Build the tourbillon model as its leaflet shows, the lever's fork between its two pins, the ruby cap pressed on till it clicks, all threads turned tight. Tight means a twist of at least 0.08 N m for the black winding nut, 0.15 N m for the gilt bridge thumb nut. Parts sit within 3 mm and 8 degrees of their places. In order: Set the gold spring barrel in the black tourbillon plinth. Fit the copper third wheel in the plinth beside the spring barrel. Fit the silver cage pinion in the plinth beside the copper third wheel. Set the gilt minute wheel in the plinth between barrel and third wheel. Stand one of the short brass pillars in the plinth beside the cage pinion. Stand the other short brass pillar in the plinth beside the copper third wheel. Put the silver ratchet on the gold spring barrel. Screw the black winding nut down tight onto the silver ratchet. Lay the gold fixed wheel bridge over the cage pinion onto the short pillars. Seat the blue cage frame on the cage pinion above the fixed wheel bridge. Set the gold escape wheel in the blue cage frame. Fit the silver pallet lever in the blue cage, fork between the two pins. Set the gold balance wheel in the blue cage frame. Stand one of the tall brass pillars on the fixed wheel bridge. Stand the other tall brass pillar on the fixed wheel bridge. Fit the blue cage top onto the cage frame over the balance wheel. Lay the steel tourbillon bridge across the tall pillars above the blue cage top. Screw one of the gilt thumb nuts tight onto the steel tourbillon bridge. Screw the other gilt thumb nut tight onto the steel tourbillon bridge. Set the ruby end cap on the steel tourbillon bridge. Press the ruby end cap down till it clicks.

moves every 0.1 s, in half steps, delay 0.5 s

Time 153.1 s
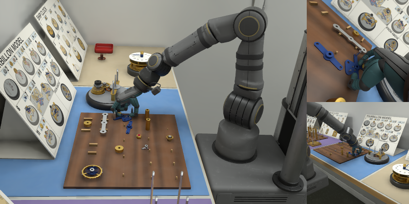C528 R487656506501599488400500497014t514521590i514559592m505537555e575566496

R449414573500478500500e399502421
R440422591500478500500e351518401
R440438604501476503500e326538422
R445456611501474503500
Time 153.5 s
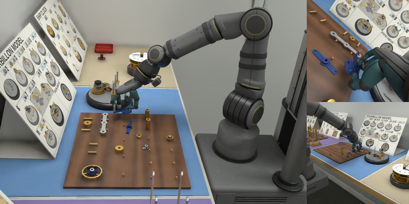C528 R487645507501599488400500494014t514521590i514559592m505537555e581567499

R465478612499472502500
R486494607499472502500
R505508586497476501500
R517516563499480502500
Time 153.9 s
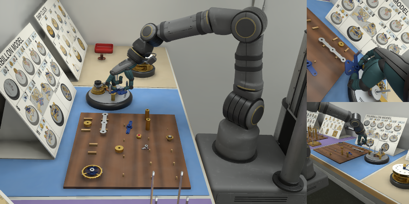C528 R481634516503599488401501485014t514521590i514558591m505538554e570567491

R518522536499486502500
R511522519
R504516506
hold
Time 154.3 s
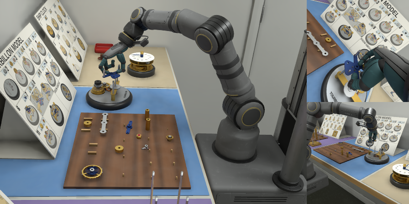C528 R474628535504599489405500469014t514521590i514558591m505538554e545576492

hold
hold
hold
R500500500497500496500
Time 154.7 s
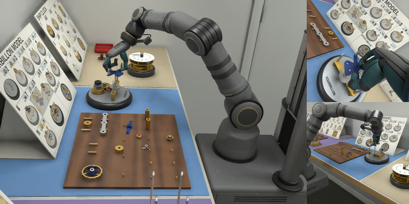C528 R476631541504599489407500462014t514521590i514558591m505538554e542578495

R501502503488500492500
R502504505485500490500
R500506504
R501506503491500495500
R500508500496500498500t500502500i500498500
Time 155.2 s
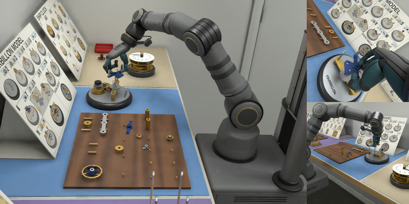C528 R476632541504599489407500462014t514521590i514558591m505538554e542578495

R500508500
Rt500502500
R500504500t500497501i500497501m500499509
hold
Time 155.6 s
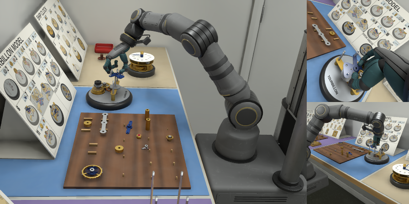C528 R477632541509598482407501462010t514524589i515556590m505538554e540581498

Ri500497501
Ri500496501
R500500500t500502500i499502500
R500498500499500502500i499503500
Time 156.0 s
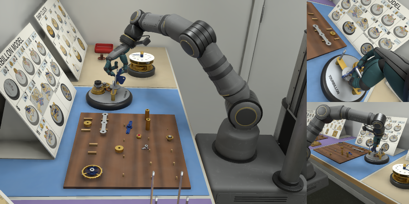C528 R477633541509598481407501462008t514526589i515554590m505538554e539581498

R499498502498502504500i499504499
R497496501495502509500i500502500
R495494502495504513500
R492492503493504519500i500499500
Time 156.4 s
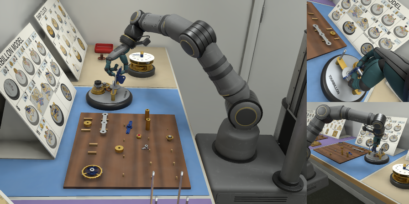C528 R477634541509598481407501462009t514522590i515551592m506536562e539581498

R489490503492506520500
R487490504490506524500
R487490504489506526500
R485490503492506525500
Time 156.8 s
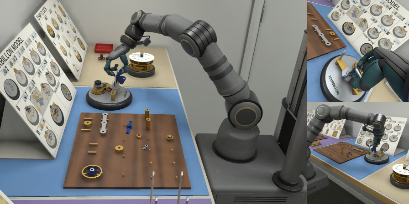C528 R477633541507598480407499463009t514525590i514555591m505537563e540581499

R485492503491504522500
R487492504494504517500
R489496503494502512500
R492498503
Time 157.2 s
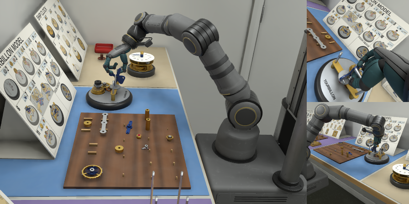C528 R475632542495597476407486466008t514525590i515554591m505537563e542579500

R493498501497502505500
hold
hold
hold
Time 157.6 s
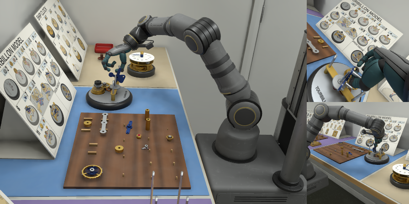C528 R472631542483594471409474469008t514525590i515554591m505537563e542579501

hold
hold
R498500499
R496498498502498501500
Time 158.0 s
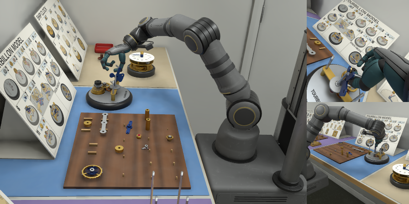C528 R471630542480593470409471470008t514525590i515554591m505537563e542579501

R494498499
R491498500
R489498499500500500500
R487498498
R489496499
R489496499
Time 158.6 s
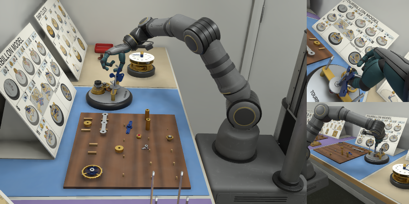C528 R471630542480593470409471470008t514525590i515554591m505537563e542579501

R493494501
R495494502
R496492503
R498492504
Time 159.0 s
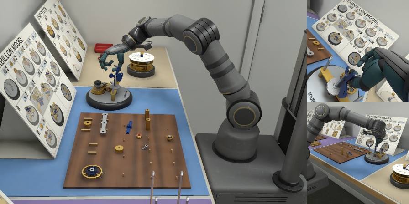C528 R469630542480593471409471469008t514525590i515554591m505537563e542580501

R499492502
R499492502
hold
hold
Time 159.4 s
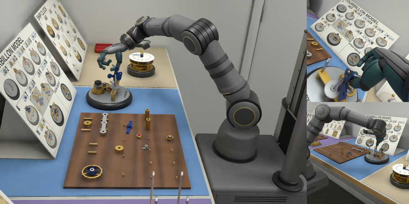C528 R468629542480593471409471469008t514525590i515554591m505537563e541580502

Rt501500501
hold
hold
hold
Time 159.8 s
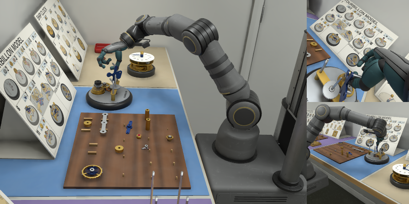C528 R468628542480593471409471469008t514525590i515554591m505537563e541580502

hold
hold
Rt500500499
hold
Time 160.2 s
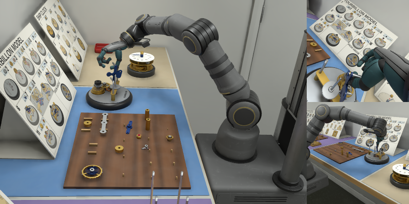C528 R468628542480593471409471469009t515524591i515554591m505537563e541580502

hold
hold
hold
Rt499500500
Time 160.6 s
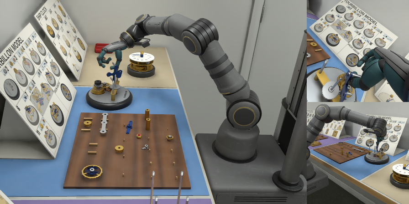C528 R468628542480593471409471469009t515524591i515554591m505537563e541580502

hold
hold
hold
hold
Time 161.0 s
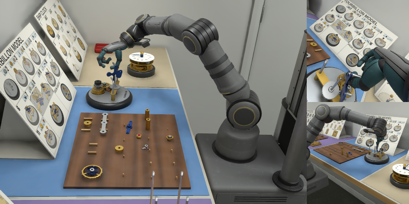C528 R468628542480593471409471469009t515524590i515554591m505537563e541580502

hold
hold
hold
Rt501500499
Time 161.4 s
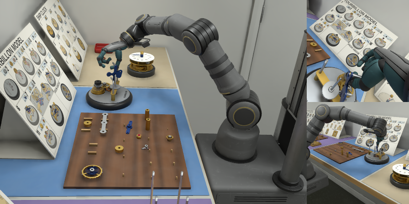C528 R468628542480593471409471469009t514524590i515554591m505537563e541580502

hold
Rt501501500
hold
hold
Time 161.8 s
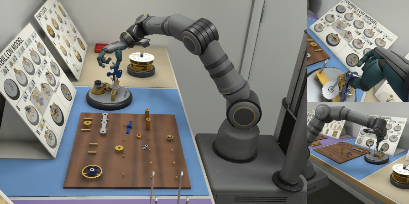C528 R468628542480593471409471469009t514524590i515554591m505537563e541580502

hold
hold
R500496500
R500494500
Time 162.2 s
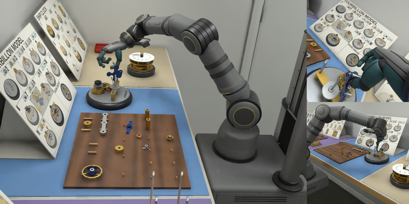C528 R468628542480593471409471469009t515524590i515554591m505537563e541580502

R500488500
R500484500
R500480500t499500500
R500476500
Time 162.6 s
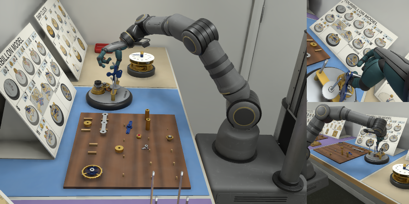C528 R468628542480593471409471469008t515525590i515554591m505537563e541580502

R500472500
R500470500t500499500
R500470500
R500470500
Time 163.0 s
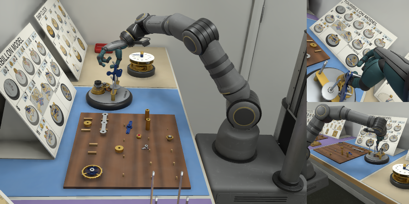C528 R468627542480593471409471469008t515525590i515554591m505537563e542580502

R502470501
R505472503
R511476505
R517480511
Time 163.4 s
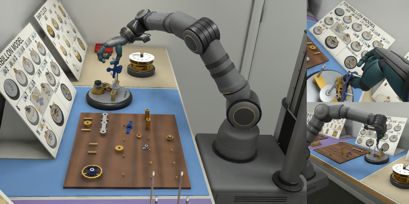C528 R468622542480593471409471469009t514524591i515554591m505537563e543579502

R522488514500502500500t501501499
R524492515500504500500
R527498514t501501500e506494496
R526498515500506500500
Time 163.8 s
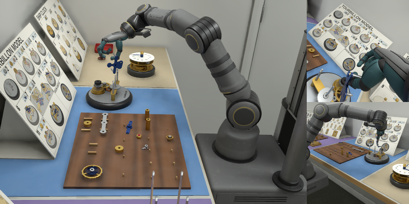C528 R468618542480593471409471469009t514524591i515554591m505537563e544578502

R528500516500506500500
R531500518500508500500
R535500520500512500500
R539500525501514498500
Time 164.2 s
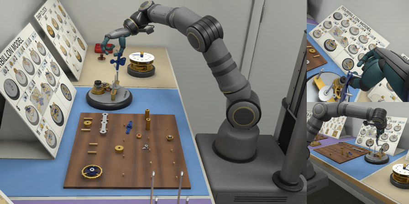C528 R472616544479593471409471471009t515524590i515554591m505537563e545577502

R543500526501518498500
R545500530500520500500t499500499
R548504529500522500500
R551510533500524500500
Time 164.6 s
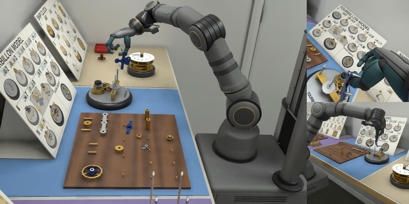C528 R475616547478593471408471473008t515525590i515554591m505537563e546576502

R549516532500526500500
R547524531501526498500
R544530527501526498500
R539536525501526498500
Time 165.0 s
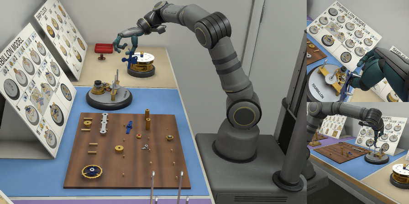C528 R483616551476593474406471483008t515525590i515554591m505537563e552573501

R534544522500526500500
R528550521500524500500
R521552515500520500500
R516552513501518498500t501501500
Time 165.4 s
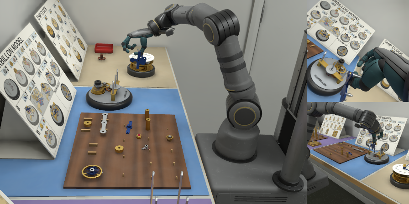C528 R490619556472593477405470496009t514524590i515554591m505537563e557571499

R512550508501514498500e489504499
R508546506501510498500e485506499
R504544505
R503538504500504500500
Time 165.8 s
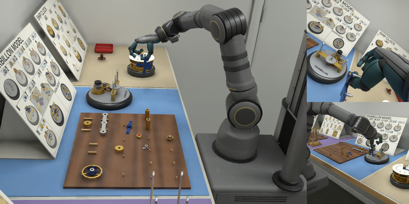C528 R495625560469593481405470509009t514524590i515554591m505537563e560569499

R503534504
R502530501
R500526500t500499500
R498522499
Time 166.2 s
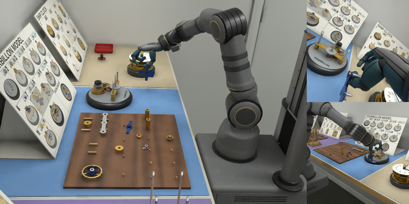C528 R497632561468593483406471515008t515525590i515554591m505537563e559570498

R497516501
R498512499
hold
R500504500t500501499
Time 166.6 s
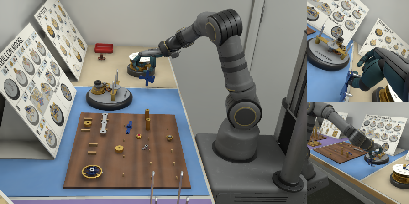C528 R498638562468593484406471517008t515525590i515554591m505537563e557571499

hold
hold
hold
Rt499500500
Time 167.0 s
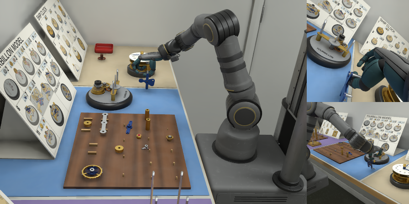C528 R498641562468593484406471517009t515524590i515554591m505537563e555572500

hold
hold
hold
hold
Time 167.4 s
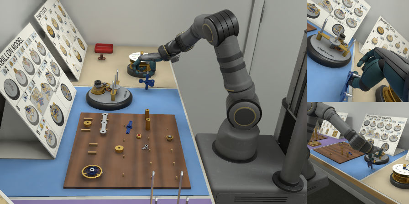C528 R498642562468593484406471517008t515525589i515554591m505537563e555572500

hold
hold
Rt501500500
R499500497
